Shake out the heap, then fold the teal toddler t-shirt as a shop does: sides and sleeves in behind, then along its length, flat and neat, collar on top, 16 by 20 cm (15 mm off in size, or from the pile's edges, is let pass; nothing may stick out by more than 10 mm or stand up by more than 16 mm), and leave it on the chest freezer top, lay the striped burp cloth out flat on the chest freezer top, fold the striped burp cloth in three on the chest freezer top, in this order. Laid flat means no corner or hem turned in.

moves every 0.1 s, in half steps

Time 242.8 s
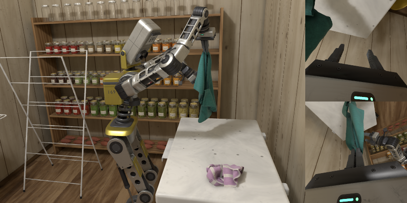C518 R570546603522588542411500546003e520553554 L580612654569571485521500598070e534564734

hold
hold
hold
hold
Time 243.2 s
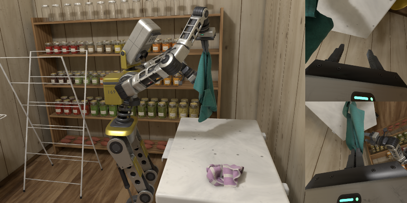C518 R570546603522588542411500546003e520553554 L580612654569571485521500598070e534564734

hold
hold
hold
hold
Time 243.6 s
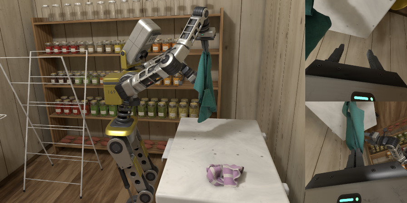C518 R570546603522588542411500546003e520553554 L580612654569571485521500598070e534564734

hold
hold
R503500497500506500500 L497502500488494511500
R504500496501514499500e492494488 L495502497479488522500
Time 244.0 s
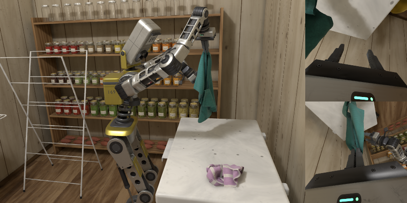C518 R571546603523588541413500549003e520553554 L580613654566573483518506598070e533564734

R504500496501516499500 L495502497476484527500
R502500496501516499500e488492487 L492502497476484527500
R502500496500516500500 L492502497475486526500
R504498496500518500500e488490489 L492500497475486526500
